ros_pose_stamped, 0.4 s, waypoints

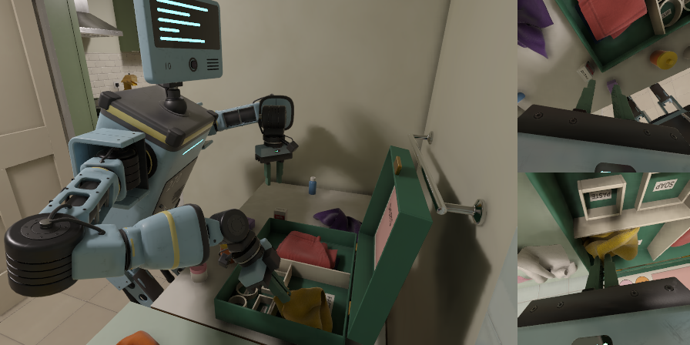R 507 -358 890, 60 3 -80, 3 100 6, 4. L 432 10 1014, 0 0 -100, -82 -58 0, 30. Base. Camera 546 -884 1389, -17 92 -36, 98 18 0
right_pose: {position: {x: 0.5069, y: -0.3578, z: 0.8903}, orientation: {x: 0.024, y: 0.949, z: 0.024, w: 0.313}}
right_gripper: {position: 0.0040}
left_pose: {position: {x: 0.4315, y: 0.0098, z: 1.0142}, orientation: {x: -0.888, y: 0.459, z: -0.002, w: 0.000}}
left_gripper: {position: 0.0296}
base: {forward: 0.0000, left: 0.0000, turn_left: 0.000}

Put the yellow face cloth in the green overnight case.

right_pose: {position: {x: 0.5075, y: -0.3576, z: 0.8937}, orientation: {x: 0.024, y: 0.945, z: 0.023, w: 0.324}}
right_gripper: {position: 0.0026}
left_pose: {position: {x: 0.4315, y: 0.0097, z: 1.0141}, orientation: {x: -0.888, y: 0.459, z: -0.002, w: 0.000}}
